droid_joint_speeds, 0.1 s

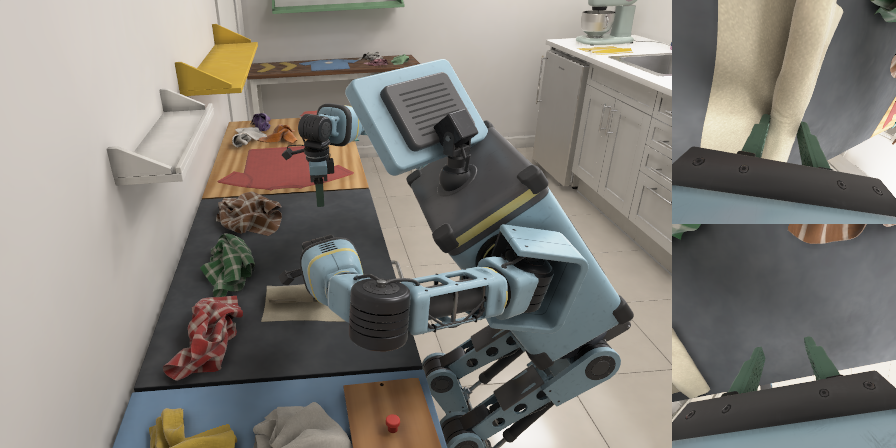R joints 154 63 -99 113 109 -101 51, 455 -320 940, -1 -1 -100, 0 -100 1, 56. L joints 138 31 -104 113 -75 46 -105, 467 -8 834, 1 -56 -83, -2 -83 56, 38. Torso joints 266. Base. Camera 476 1108 1600, -4 -88 -46, -100 7 -4

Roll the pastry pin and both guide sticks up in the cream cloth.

[0.00, 0.00, 0.00, 0.00, 0.00, 0.00, 0.00, 0.49, -0.31, 0.30, 0.14, 0.10, 0.06, -0.34, -0.32, 0.69, 0.000, 0.000, 0.000, 0.00]
